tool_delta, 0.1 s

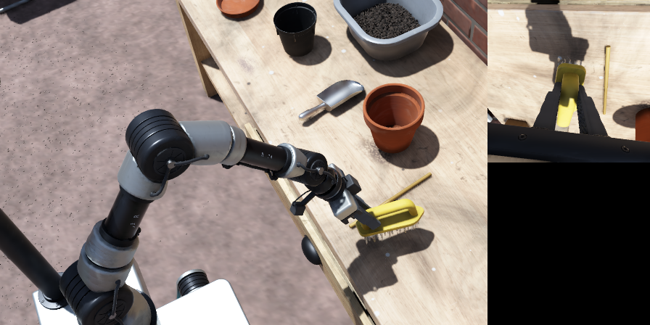R 75 1362 788, 48 87 2, -25 12 96, 26. Camera 1643, -13 80 58, 99 16 0

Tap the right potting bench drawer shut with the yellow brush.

R520515456504503474474
